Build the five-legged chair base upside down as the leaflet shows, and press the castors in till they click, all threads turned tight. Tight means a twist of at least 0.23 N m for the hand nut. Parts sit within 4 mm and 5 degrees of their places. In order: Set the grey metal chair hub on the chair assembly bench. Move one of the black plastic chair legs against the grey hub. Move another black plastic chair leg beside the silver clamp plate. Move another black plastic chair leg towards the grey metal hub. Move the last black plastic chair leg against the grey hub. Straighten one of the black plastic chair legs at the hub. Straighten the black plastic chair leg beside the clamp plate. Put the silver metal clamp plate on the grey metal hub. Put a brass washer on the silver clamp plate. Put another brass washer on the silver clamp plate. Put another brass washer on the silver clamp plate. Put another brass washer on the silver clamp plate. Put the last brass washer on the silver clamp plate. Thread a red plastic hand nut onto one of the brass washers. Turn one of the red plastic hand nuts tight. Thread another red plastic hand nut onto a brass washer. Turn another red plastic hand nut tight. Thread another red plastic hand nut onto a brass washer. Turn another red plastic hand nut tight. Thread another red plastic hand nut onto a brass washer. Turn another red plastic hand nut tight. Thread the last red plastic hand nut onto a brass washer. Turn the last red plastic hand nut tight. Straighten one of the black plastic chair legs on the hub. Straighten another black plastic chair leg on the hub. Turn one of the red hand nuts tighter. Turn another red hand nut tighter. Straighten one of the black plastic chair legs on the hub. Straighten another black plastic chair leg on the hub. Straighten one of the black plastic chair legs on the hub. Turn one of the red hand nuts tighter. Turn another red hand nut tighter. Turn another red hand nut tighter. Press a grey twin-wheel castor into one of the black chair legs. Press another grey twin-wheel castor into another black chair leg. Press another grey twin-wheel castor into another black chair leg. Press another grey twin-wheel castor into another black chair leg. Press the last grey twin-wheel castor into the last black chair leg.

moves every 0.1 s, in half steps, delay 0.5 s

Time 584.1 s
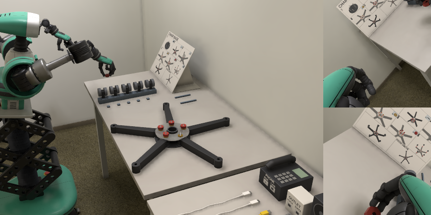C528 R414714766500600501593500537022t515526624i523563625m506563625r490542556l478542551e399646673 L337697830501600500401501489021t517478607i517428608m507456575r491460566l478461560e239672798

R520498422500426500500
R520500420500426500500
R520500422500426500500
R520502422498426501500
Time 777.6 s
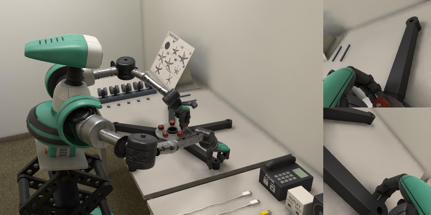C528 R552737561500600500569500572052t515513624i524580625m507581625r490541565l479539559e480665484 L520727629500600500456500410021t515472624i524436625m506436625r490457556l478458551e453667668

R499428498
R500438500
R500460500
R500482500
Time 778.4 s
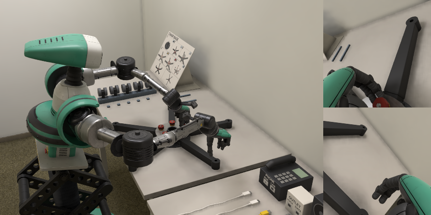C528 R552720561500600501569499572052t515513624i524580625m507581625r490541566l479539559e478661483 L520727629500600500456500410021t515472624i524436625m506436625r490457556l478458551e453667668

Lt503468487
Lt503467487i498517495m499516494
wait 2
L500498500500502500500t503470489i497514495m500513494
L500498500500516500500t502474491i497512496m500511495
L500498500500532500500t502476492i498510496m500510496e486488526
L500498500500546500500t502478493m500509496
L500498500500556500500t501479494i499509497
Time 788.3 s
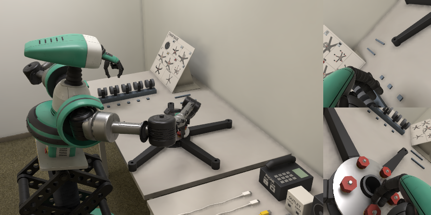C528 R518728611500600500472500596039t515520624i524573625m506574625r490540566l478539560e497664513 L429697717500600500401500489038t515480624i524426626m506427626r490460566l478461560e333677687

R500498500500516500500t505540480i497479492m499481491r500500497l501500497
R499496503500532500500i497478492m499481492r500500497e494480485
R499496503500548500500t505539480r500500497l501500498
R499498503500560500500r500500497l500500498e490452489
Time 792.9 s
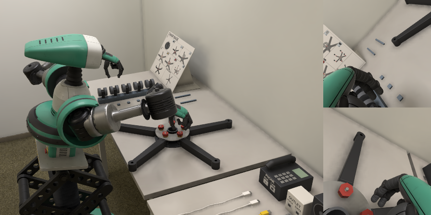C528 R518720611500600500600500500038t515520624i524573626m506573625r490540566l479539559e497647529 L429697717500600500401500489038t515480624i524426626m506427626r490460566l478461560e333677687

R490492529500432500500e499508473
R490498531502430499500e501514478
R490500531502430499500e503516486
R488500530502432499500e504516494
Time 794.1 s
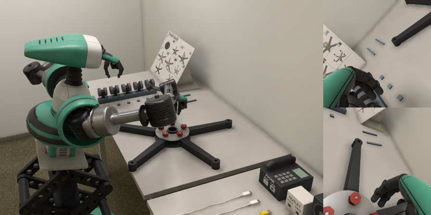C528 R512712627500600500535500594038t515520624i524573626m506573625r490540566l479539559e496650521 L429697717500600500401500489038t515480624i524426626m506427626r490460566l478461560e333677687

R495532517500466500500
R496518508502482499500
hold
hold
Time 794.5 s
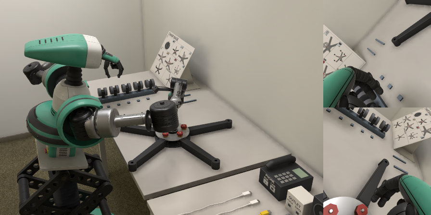C528 R510713634500600500486500599038t515520624i524573626m506573625r490540566l479539559e499659529 L429697717500600500401500489038t515480624i524426626m506427626r490460566l478461560e333677687

hold
R504518500498498501500e500500511
R505534502497496499500
R503540503
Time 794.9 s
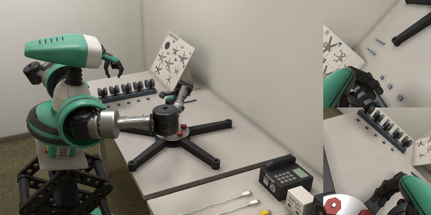C528 R509719637500600500461500592038t515520624i524573626m506573625r490540566l479539559e500667536 L429697717500600500401500489038t515480624i524426626m506427626r490460566l478461560e333677687

R501536502500498500500
R500520500
R500506500
hold
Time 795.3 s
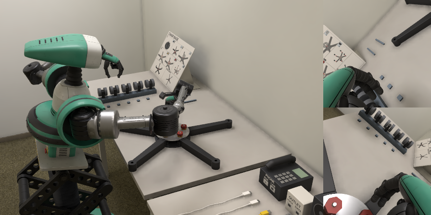C528 R509720637500600501459499591038t515520624i524573626m506573625r490540566l479539559e500667536 L429697717500600500401500489038t515480624i524426626m506427626r490460566l478461560e333677687

hold
R498498501t500502500i500496500m500497500
R497498499t500508500i500491500m500492500
Rt500511500i500494500m500489500
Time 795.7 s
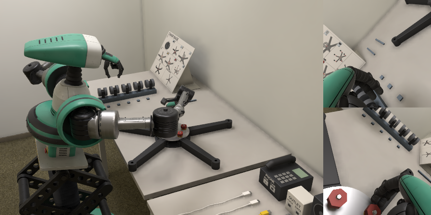C528 R510728638500600500457500590038t515520624i524573626m506573625r490540566l479539559e500670538 L429697717500600500401500489038t515480624i524426626m506427626r490460566l478461560e333677687

Rt500506500i500494500m500495500
Rt500501500i500498500m499500500
R500500500500502500500t502515495i498490497m499492496r500500499l500500499
R500500500500514500500t503530488i497483494m499485493r500500497l500500497
R500498500500530500500t503527490i498484495m500487495l501500497
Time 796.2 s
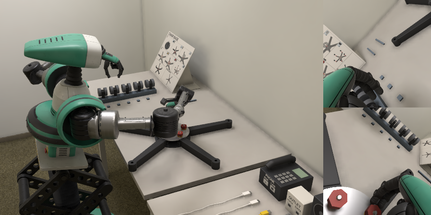C528 R509728638500600500457500590028t515525624i524567626m506568625r490540566l479539559e500670538 L429697717500600500401500489038t515480624i524426626m506427626r490460566l478461560e333677687

R498498501500544500500t504527490i498484495m500487495r500500497e501468474
R498498501500554500500m500488495r500500497l501501498
R498498501500558500500t504525491i497486495m500489496l500500498
R496498501500560500500r500500497l500500498
R496498501501560502500l500500498e492444503
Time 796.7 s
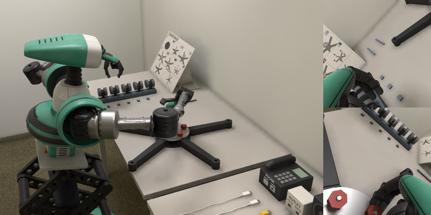C528 R509728638500600500461500592021t514529624i524565626m506564624r490540564l479539558e500670537 L429697717500600500401500489038t515480624i524426626m506427626r490460566l478461560e333677687

R496500501501560502500t506527490m499488495r500501497l500501498
R496500501501560502500l500501498
R496500501500562500500t507526491
R497500503500562500500t507525491r500501499l500501499
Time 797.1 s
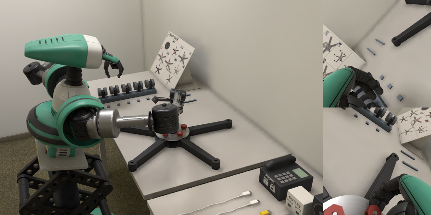C528 R510728638500600499497501600020t513529624i525564625m506564625r490540561l479540555e500662533 L429697717500600500401500489038t515480624i524426626m506427626r490460566l478461560e333677687

R499500503498560501500e496490536
R499500503499560503500i498487496m499489496r500501499l500501499
R499500503498562501500t507524492r500501499
R499500503500562500500r500501499e493498550
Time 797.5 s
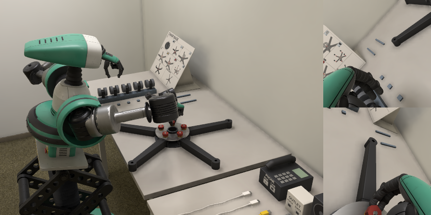C528 R510728637500600500540500592020t512529624i524564625m506564625r490541558l478540552e498653534 L429697717500600500401500489038t515480624i524426626m506427626r490460566l478461560e333677687

R499500503500562500500t509524492i497488496r499501499
R500502500498562501500
R500502500499562503500t511523493m500490496e487506558
R500502500499562503500t511522493i498489497
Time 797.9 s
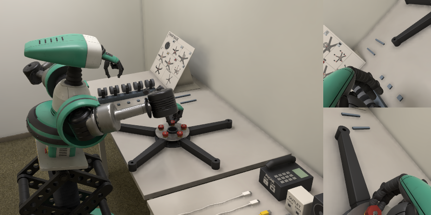C528 R510728637500600500571500570020t512529624i524564625m506564625r490541557l478541552e498651541 L429697717500600500401500489038t515480624i524426626m506427626r490460566l478461560e333677687

R500502500498558501500t512522493
R500502500496538501500t514522493i498490497
R500502500498518501500
Rt516521494i498491497
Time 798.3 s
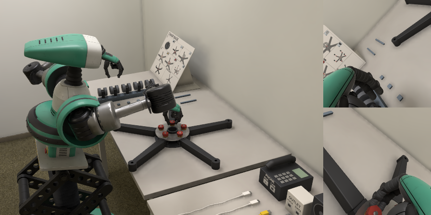C528 R510728638500600501596500528020t511529624i524563625m505564625r490543556l478542551e496651550 L429697717500600500401500489038t515480624i524426626m506427626r490460566l478461560e333677687

Rt517520494m500490496
Rt513515496i498494498m500492497
Rt504505499i499498499m500497499
Rt499500500i500501500m499500500
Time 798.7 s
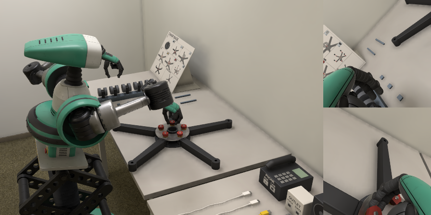C528 R510727638500600500600500492020t508529624i524562625m506565625r489543556l478542551e494653559 L429697717500600500401500489038t515480624i524426626m506427626r490460566l478461560e333677687

Rt500499500i500501500m499501500
Rt501498500i500502500m500502500
Rt502498500i500502500m500503500
Rt503495500i500507500m500506500r500499501l500499501
Rt504493500i499509500m500507500r501497503
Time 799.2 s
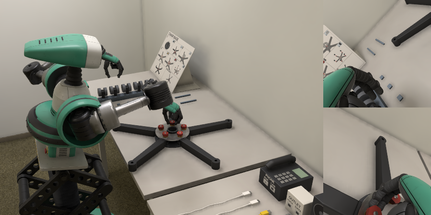C528 R510727638501600500600499490021t508528624i525563625m507565625r489543556l478542551e494653559 L429697717500600500401500489038t515480624i524426626m506427626r490460566l478461560e333677687

Rt505495501i499507500m500504500r500498506l501498505
Rt504498501l501499503
Rr500500503l501499505
Rt502501500r500501504l501499504
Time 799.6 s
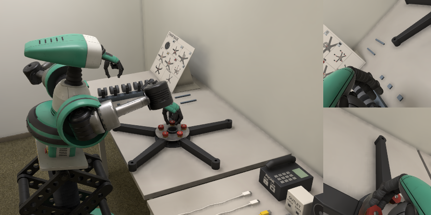C528 R510728638500600500599500490026t508526624i525565625m506567625r489543556l478542551e494653560 L429697717500600500401500489038t515480624i524426626m506427626r490460566l478461560e333677687

R500496500l501499504
R500482500r500500502l500500502
R499464498r500500502e496476495
R499450498
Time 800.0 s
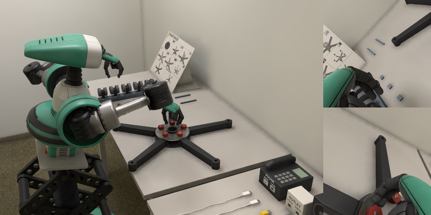C528 R510728638500600500599500489039t513519624i524573625m506573625r490540561l478540555e494653560 L429697717500600500401500489038t515480624i524426626m506427626r490460566l478461560e333677687

R500442500r500500501
R500448500
R502460499
R500478500
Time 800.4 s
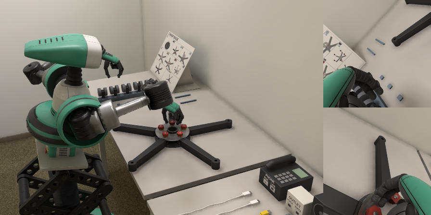C528 R510726638500600500599500489038t515520624i524574625m506573625r490541565l479539559e494653559 L429697717500600500401500489038t515480624i524426626m506427626r490460566l478461560e333677687

hold
R500498500
hold
hold
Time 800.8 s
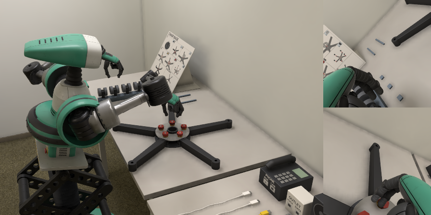C528 R510716638500600500599500489038t515520624i524574625m506573625r490540566l478539559e493647558 L429697717500600500401500489038t515480624i524426626m506427626r490460566l478461560e333677687

B501505500
B503513500
B505523500
B507532500
B508541500
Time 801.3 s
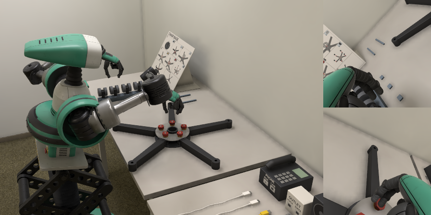C528 R510713638500600500599500489038t515520624i524574625m506573625r490540566l478539559e493646557 L429697717500600500401500489038t515480624i524426626m506427626r490460566l478461560e333677687

B510548500
B511554500
B513559500
B513562500
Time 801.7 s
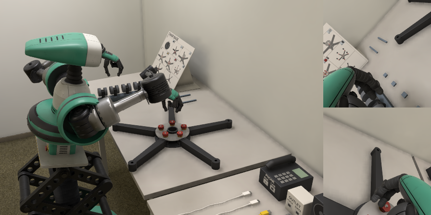C528 R509713644500600500599500489038t515520624i524574625m506573625r490540566l478539559e492646562 L428696723500600500401500489038t515480624i524426626m506427626r490460566l478461560e332677692

B514564500
B513565500
B513564500
B513561500
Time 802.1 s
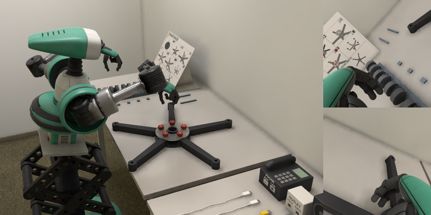C528 R505713665500600500599500489038t515520624i524574625m506573625r490540566l478539559e489646582 L424697745500600500401500489038t515480624i524426626m506427626r490460566l478461560e329677711

B512556500
B510550500
B509543500
B508535500
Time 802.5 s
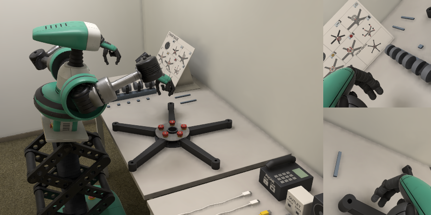C528 R500713693500600500599500489038t515520624i524574625m506573625r490540566l478539559e484646609 L420697772500600500401500489038t515480624i524426626m506427626r490460566l478461560e324677738

B506527500
B503517500
hold
hold
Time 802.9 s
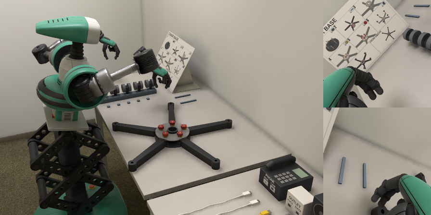C528 R496713716500600500599500489038t515520624i524574625m506573625r490540566l478539559e480646633 L416697796500600500401500489038t515480624i524426626m506427626r490460566l478461560e320677762

hold
hold
hold
hold
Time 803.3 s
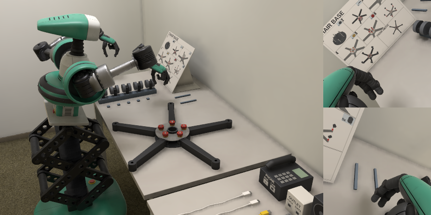C528 R495713726500600500599500489038t515520624i524574625m506573625r490540566l478539559e478646645 L414697806500600500401500489038t515480624i524426626m506427626r490460566l478461560e318677774

hold
hold
hold
hold
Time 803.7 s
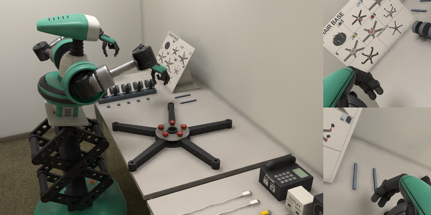C528 R495713726500600500599500489038t515520624i524574625m506573625r490540566l478539559e478646645 L414697805500600500401500489038t515480624i524426626m506427626r490460566l478461560e318677775

hold
R500498517500484500500t500494500i500505500m500506500
R502498533500466500500t500489500i500511500m500511500
R502500551500448500500t500487500i500512500m500513500
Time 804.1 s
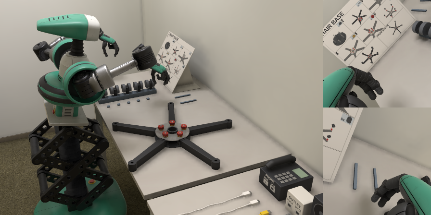C528 R495713726500600500599500489038t515520624i524574625m506573625r490540566l478539559e478646645 L414697805500600500401500489038t515480624i524426626m506427626r490460566l478461560e318677775

R501500561502436499500
R501498568502430499500e503514503
R501498568501430497500e500510506
R497498563502430499500i500501500
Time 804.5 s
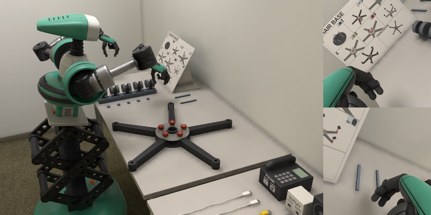C528 R495713728500600500600500497045t515517624i524577625m506577625r490540566l478539559e478646645 L414697805500600500401500489038t515480624i524426626m506427626r490460566l478461560e318677775

R493500556502430499500
R489498547502430499500
R485498540502428499500
R481498530504428499500
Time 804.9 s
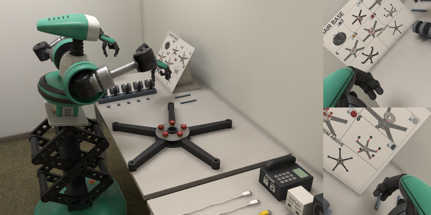C528 R496713741500600499591501542066t515507624i524587625m506587625r490540566l478539559e478649646 L414697805500600500401500489038t515480624i524426626m506427626r490460566l478461560e318677775

R477498523504430499500
R472498517502430499500e501534508
R469498514501430502500e496536518
R470498511503432501500e493538522
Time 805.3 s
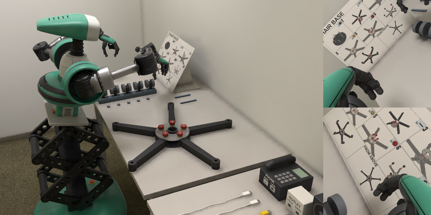C528 R494713752500600499559501581067t515506624i524587625m506588625r490540566l478539559e479654648 L414697805500600500401500489038t515480624i524426626m506427626r490460566l478461560e318677775

R470500507502436499500e491534527
R476500505502448499500
R482500504500464500500
R491500503500480500500
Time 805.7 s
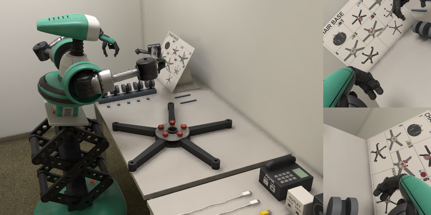C528 R489713757501600499517501599067t515506624i524587625m506588625r490540566l478539559e479661649 L414697805500600500401500489038t515480624i524426626m506427626r490460566l478461560e318677775

hold
R499500498
hold
R499502498
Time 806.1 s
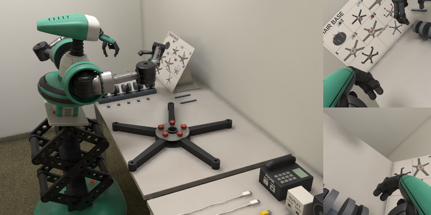C528 R483713759500600500469500595067t515506624i524587625m506588625r490540566l478539559e478668654 L414697805500600500401500489038t515480624i524426626m506427626r490460566l478461560e318677775

R489520493
R479540489499500498500
R483548489
R492542495
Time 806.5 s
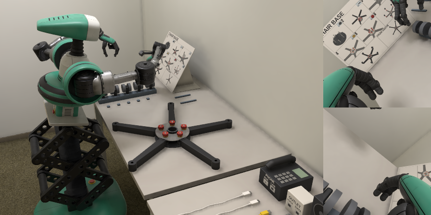C528 R482713759500600500464500593067t515506624i524587625m506588625r490540566l478539559e477669656 L414697805500600500401500489038t515480624i524426626m506427626r490460566l478461560e318677775

R496538500
R498532501e498510501
R500520500
hold
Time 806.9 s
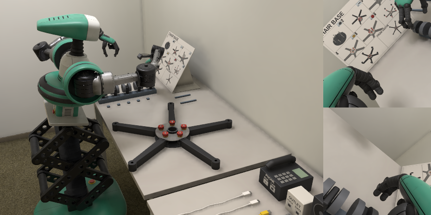C528 R479718758500600500464500593067t515506624i524587625m506588625r490540566l478539559e477671654 L414697805500600500401500489038t515480624i524426626m506427626r490460566l478461560e318677775

hold
hold
Rt500505500i500495500m500495500
hold
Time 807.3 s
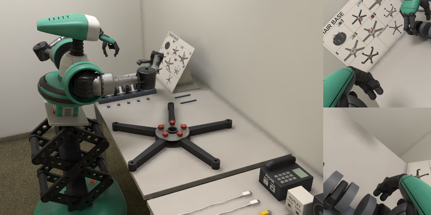C528 R479726757501600500464501593067t515506624i524587625m506588625r490540566l478539559e478675654 L414697805500600500401500489038t515480624i524426626m506427626r490460566l478461560e318677775

Rt500505500i500495500m500495500
Rt500504500i500495500m500495500
Rt500504500i500495500m500495500
Rt500504500i500495500m500495500
Rt500504500i500495500m500495500
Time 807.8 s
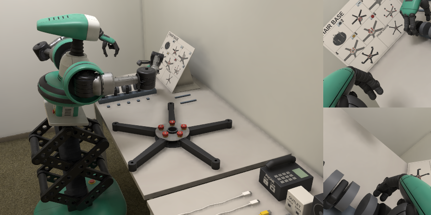C528 R479726757501600500464500593062t515509624i524585625m506585625r490540566l478539559e477675654 L414697805500600500401500489038t515480624i524426626m506427626r490460566l478461560e318677775

R499500498t500504500i500501500m501500500
Rt500504500i500501500
Rt500504500
Rt500504500
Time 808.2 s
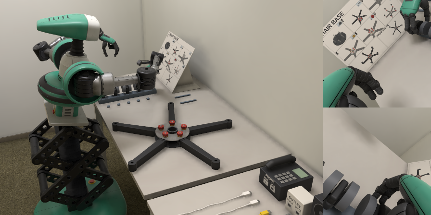C528 R479726757501600500464500593051t515514624i524579626m506579626r490540566l478539559e477675654 L414697805500600500401500489038t515480624i524426626m506427626r490460566l478461560e318677775

Rt500499500i500499500
Rt500506499i499495499m499495499r500500499
Rt501514497i499491499m499491498r500500497l501500497
Rt502520495i499490498m499489497
